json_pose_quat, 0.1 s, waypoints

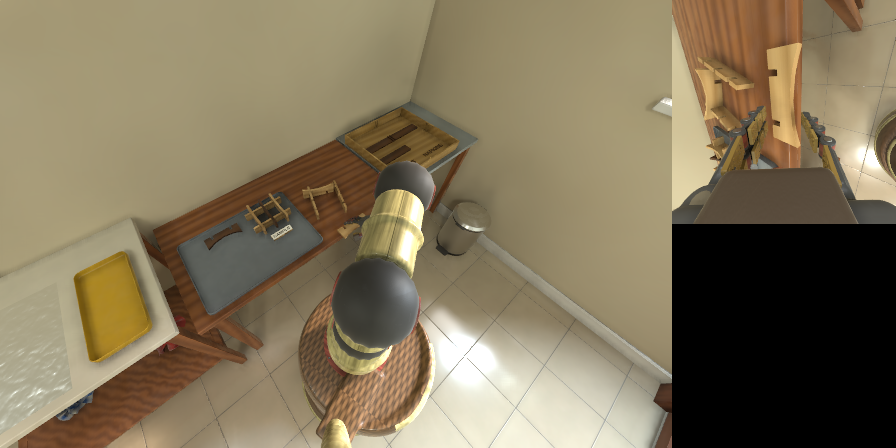R 297 -431 31, 61 -19 -77, -74 22 -64, 56. Base. Camera 13 127 965, 32 -47 -82, -83 -56 0
{"arm": {"position": [0.297, -0.431, 0.031], "rotation": [0.199, -0.559, 0.757, -0.274], "gripper": 0.056}, "base": [0.000, 0.000, 0.000]}

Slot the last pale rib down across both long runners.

{"arm": {"position": [0.294, -0.422, 0.026], "rotation": [0.253, -0.537, 0.728, -0.344]}}
